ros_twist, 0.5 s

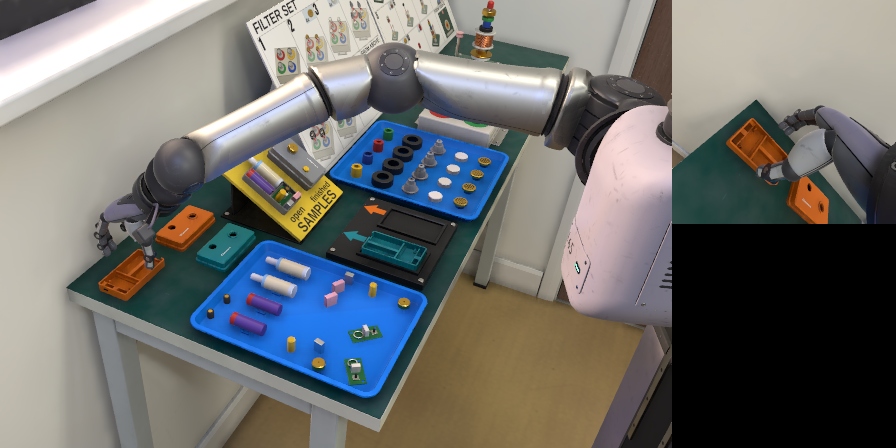R 702 -118 44, 1 -1 -100, 94 -35 1, 58, tips 13 4 105, 20 74 105, 5 75 105, -8 33 55. Base. Camera 378 635 697, 3 -80 -60, -100 -8 6

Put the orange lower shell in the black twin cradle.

twist: {linear: {x: -0.002, y: -0.001, z: -0.028}, angular: {x: 0.00, y: 0.00, z: 0.00}}
gripper: {position: 0.058}
thumb: {thumb_x: 0.000, thumb_y: 0.000, thumb_z: 0.000}
index: {index_x: 0.000, index_y: 0.000, index_z: 0.000}
middle: {middle_x: 0.000, middle_y: 0.000, middle_z: 0.000}
ring: {ring_x: 0.000, ring_y: 0.000, ring_z: 0.000}
cmd_vel: {linear: {x: 0.000, y: 0.000}, angular: {z: 0.000}}
